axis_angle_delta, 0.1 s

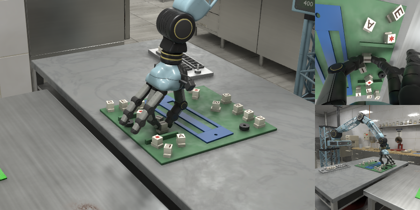R 888 -113 42, 13 -2 -99, 96 -24 13, 16, tips 0 -22 176, 30 112 167, 0 18 178, -30 111 167. Camera 1883 733 702, -68 -60 -42, -66 75 2

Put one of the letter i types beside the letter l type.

position: 0.0 0.0 0.5; gripper: 0.2; thumb: 0.0 1.1 -0.4; index: 0.0 -0.8 0.5; middle: 0.0 -1.5 -0.6; ring: 0.0 -0.8 0.5
